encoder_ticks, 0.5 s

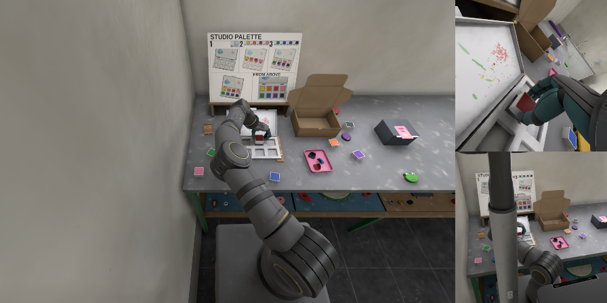R joints -40 79 -62 61 27 66 90, 587 -10 49, 0 1 -100, 0 -100 -1, 33, tips 13 14 104, 18 60 105, 3 60 105. Torso joints 589. Base. Head -1 54. Camera 13 158 731, 59 -2 -81, -2 -100 0
1597,2950,1344,2747,2356,2804,3067,33,13,14,104,18,60,105,3,60,105,589,0,0,2048,2032,2662

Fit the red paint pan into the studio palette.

1595,2985,1338,2743,2385,2788,3068,18,13,19,104,18,57,105,3,58,105,589,0,0,2048,2031,2662
